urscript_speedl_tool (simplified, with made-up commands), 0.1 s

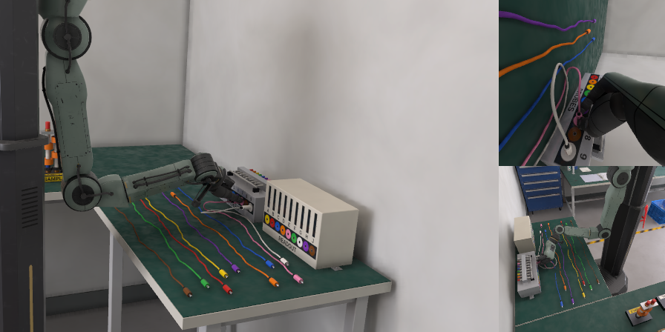R 3 612 1867, 72 59 36, -45 1 89, 0, tips 12 45 147, 22 67 150, 8 54 76, -14 52 67. Base. Camera 663, 2 26 97, 100 -8 0

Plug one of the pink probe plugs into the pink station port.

speedl(in_tool([0.000, 0.000, 0.000, 0.00, 0.00, 0.00]), a=5)
rq_move(255)
set_thumb([-0.002, -0.028, 0.017])
set_index([-0.007, 0.027, 0.019])
set_middle([0.000, 0.000, 0.000])
set_ring([0.000, 0.000, 0.000])
set_base([0.000, 0.000, 0.00])
